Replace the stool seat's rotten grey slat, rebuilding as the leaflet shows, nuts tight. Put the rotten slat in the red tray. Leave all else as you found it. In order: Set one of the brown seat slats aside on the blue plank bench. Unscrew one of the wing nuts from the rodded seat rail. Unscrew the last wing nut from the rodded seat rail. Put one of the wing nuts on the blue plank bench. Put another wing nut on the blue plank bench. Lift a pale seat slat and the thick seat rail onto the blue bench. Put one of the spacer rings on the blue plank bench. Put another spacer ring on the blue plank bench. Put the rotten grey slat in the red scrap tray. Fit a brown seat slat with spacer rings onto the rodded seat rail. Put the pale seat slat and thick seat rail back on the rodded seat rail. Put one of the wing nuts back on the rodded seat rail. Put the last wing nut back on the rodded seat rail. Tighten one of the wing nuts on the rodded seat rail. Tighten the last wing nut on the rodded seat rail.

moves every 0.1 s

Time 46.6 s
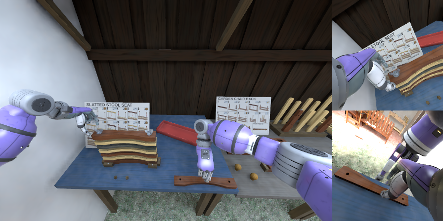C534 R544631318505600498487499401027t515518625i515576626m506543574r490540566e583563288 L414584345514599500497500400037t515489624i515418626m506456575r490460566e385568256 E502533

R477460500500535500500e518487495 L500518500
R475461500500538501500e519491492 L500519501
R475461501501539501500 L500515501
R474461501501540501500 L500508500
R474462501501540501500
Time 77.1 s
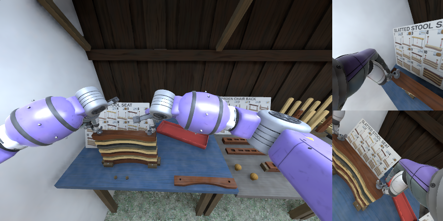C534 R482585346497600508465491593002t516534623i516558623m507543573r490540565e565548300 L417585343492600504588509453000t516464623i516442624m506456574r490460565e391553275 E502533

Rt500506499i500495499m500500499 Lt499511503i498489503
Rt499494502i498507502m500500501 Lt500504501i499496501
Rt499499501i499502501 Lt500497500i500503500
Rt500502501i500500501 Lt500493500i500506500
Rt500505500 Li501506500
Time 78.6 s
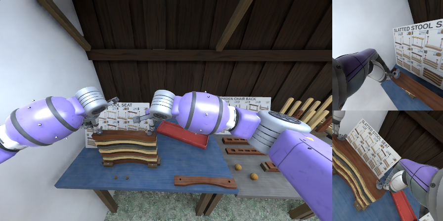C534 R482585346497600508465492593000t515541624i516554625m506543571r490541563e565548300 L417585343492600504588509453000t515461624i516447626m506456571r490460563e391553275 E502533

Rm500500497r500500497 Lm500500497r500500497
Rm500500497 Lm500500497
Rm500500497r500500497 Lm500500497r500500497
L500500500
R500500500500498500500m500500497r500501497 L501500500500499500500m500500497r500499497e500496501
R500500501500490500500 L503500500500491500500e503482509
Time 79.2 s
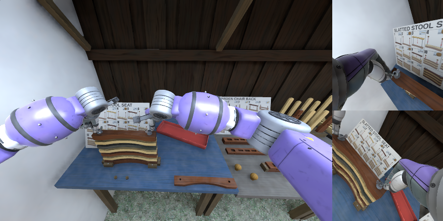C534 R482585346497600508464491593000t515541624i516555625m507544567r490541559e566548300 L417585343492600504588509453000t515461624i518448626m506456567r490459559e391552276 E502533

R499499503500481500500 L504499499500481500500i501511496m500500497r500499498e506464517
R499498503500476500500t502509497m500500497r500501498 L504498499500476500500e510456521
R499496503500476501500 L503496500500476500500e513458520
R499496502500484501500 L501496500500483500500t502489497m500499499r500499499e511473512
R499498501500492501500m500501499r500501499
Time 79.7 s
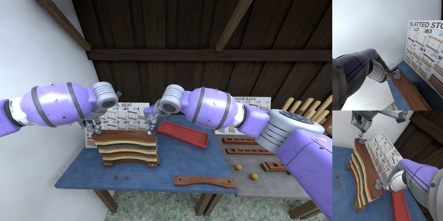C534 R481584347494600506433491574000t515541624i516555625m507544563r490543556e570546298 L418584342491600502599509487000t515461624i517448626m506456564r490458557e395534284 E502533

R499500500500498500500
L500501499
L500499500
R505495502500502500500 L497494499500504500500e495493496
R512489504500505500500 L492488498500509500500e489486489
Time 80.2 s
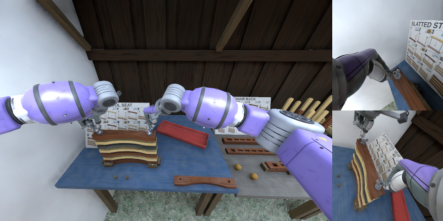C534 R482584348494600506433491573000t515541624i516555625m507545563r490543555e570546298 L418583342491600501599509486000t516461625i517448626m506455563r490458556e395532284 E502533

R522490510500510501500 L486489498501517500500e481488479
R532494519500515501500 L480494498501526500500e473494467
R538501523499518501500 L478501498501531500500
R540501525500519501500 L477501499501533500500
R539503524500519501500 L477501499501533500500
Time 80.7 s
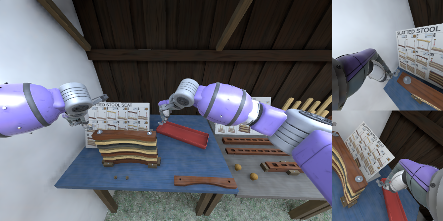C534 R499581357494600507455491589000t515541624i516555625m507545563r490543555e578545296 L408581342493600506582509444000t516461625i517448626m506455563r490458556e382530267 E502533

R538506524500520501500 L478501500502532500500
R534515521500517501500 L480503501502532500500
R526528516500512501500 L482505501502532500500
R515538510500507500500e502515495 L483509501502530500500
R507544504e499517496 L482514501501527500500
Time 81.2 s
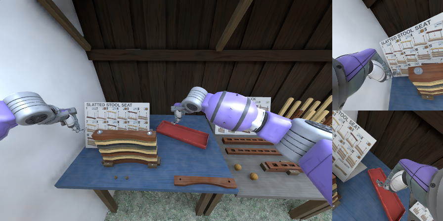C534 R514592367494599508480491597000t515541624i516555625m507545563r490543555e582550293 L398583342497599511537512408000t516461625i517448626m506455563r490458556e374534246 E502533

R501545501e497520496 L485528501501518500500
R500547500e496522496 L490544500
R500546500 L496553500501502499500
R500547500 L499556500
R499546500 L500556500
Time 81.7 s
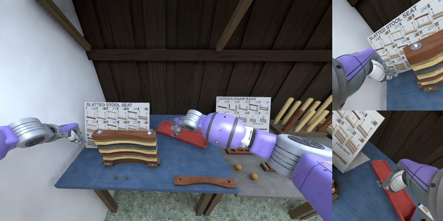C534 R514617367495600508480491598000t515541624i516555625m507545563r490543555e579562290 L393605342500599513521513403000t516461625i517448626m506455563r490458556e374537245 E502533

R500546500 L500557500
R500544500 L500556500
R500538500e489515497 L500553500
R500529499 L500547499
R500519500 L500535499
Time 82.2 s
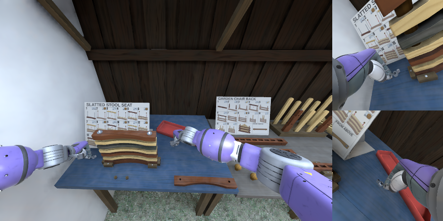C534 R514638367495600508480491597000t515541624i516555625m507545563r490543555e574571288 L393634342500599513521512403000t516461625i517448626m506455563r490458556e378545255 E502533

R500514500 L500523500e506509511
R500512500 L500517500
R501511500 L499514501
R500511499 L500514500
R500508499 L500509500
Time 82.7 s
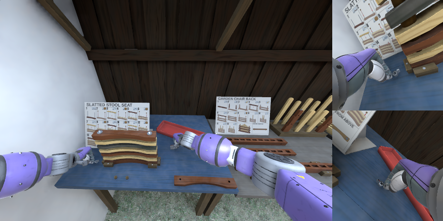C534 R514645367495600509480491597000t515541624i516555625m507545563r490543555e571574287 L393644342500599513521513403000t516461625i517448626m506455563r490458556e380550259 E502533

Lt503488496i501510497r500499500
hold
hold
Rt501506498i501494498 Lt501492498i500507498
Rt500501500i500499500 Lt500498500i500501500
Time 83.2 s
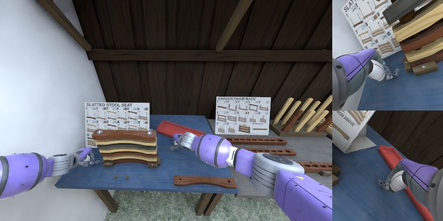C534 R514645367495599509480490597000t515541624i516555625m507545563r490543555e571574287 L393645342500599513521513403000t516461625i517448626m506455563r490457556e380551260 E502533

Rt500499500i500501500 Lt500501500i500499500
Rt500498500i500501500 Li501498500
Rt500498500i500502500 Lt500502499i500498500
Rt500497500i499503500 Lt501502499i500496500
Rt500492500i499507500m500500502r500499503 Lt501506499i499489500m500501503r500501502
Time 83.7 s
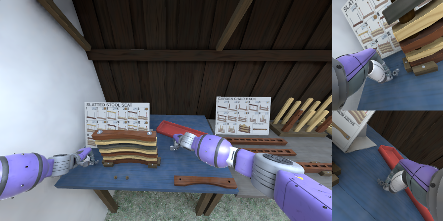C534 R514646367495599509480491597000t515538624i516557625m507545563r490543555e571575287 L393645342500599513521513403000t515465625i517448626m506455563r490457556e380551259 E502533

Rt500487500i499513500m500497504r500499505 Lt500512499i498483498m500501506r500501505
Rt500483500i499517500m500499507r500499505 Lt499515500i498480498m500500506r500501505
Rt500481500i500519500m500500504r500499505 Lt499516500i498482499m500502504r500501505
Rt500485500i500513500m500501506r500499505 Lt499516500i499484501m500501504r500501505
Rm499500505r500499504 Lt500509500i500491501m500500505r500502504
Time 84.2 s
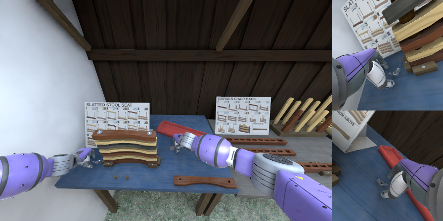C534 R514646367495599509480490597031t515515624i515580625m507544570r490541563e571575287 L393645342500599513521513403029t515484624i515422625m506457570r490459563e380551259 E502533

Rr500499503 Lr500501503
hold
hold
hold
R500496500 L499496500
R502484500 L495485501
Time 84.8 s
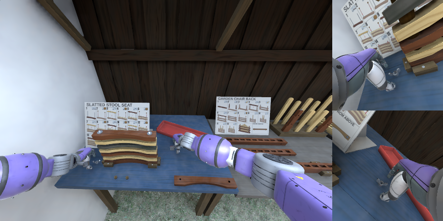C534 R514645367495599509480491597036t515511624i515582625m506543574r490540566e571574287 L393645342500599513521513403036t515488624i515418626m506456574r490460566e380550259 E502533

R505470501 L492472501499501499500
R507459500e519479504 L494464501498503494500
R505457498499500501500 L498462502498506490500
R499463496499501502500 L501467503498507489500
R494470493498502503500 L503472504498506490500
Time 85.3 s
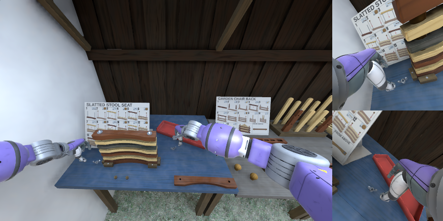C534 R516626366493599509481490598036t515511624i515582625m506543574r490540566e579566288 L392627343512599510516508402036t515488624i515418626m506456574r490460566e377540254 E502533

R492476492498502504500 L503476503498505491500
R488477489498502506500 L504475503498505491500
R483479485497503508500 L505473503498506490500
R479480483497505509500 L506471503498506489500
R474478480497506511500e500499501 L507469503498507487500
